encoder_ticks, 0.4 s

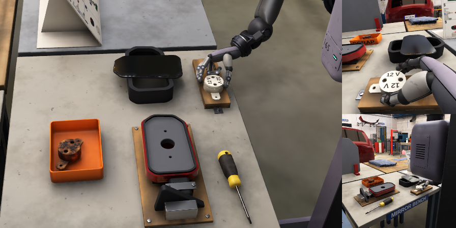R joints 67 100 42 117 -107 36 50, 287 -261 38, 32 76 -57, 92 -39 0, 58, tips 13 6 106, 19 77 106, 5 76 105, -9 34 54. Torso joints 809. Base. Camera 665 871 969, -17 -73 -67, -98 18 6
2811,3182,2524,3381,833,2457,2615,58,13,6,106,19,77,106,5,76,105,-9,34,54,809,0,0,2048

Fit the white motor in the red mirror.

2812,3181,2524,3381,835,2457,2613,56,13,5,105,19,74,105,5,72,105,-9,34,56,809,0,0,2048
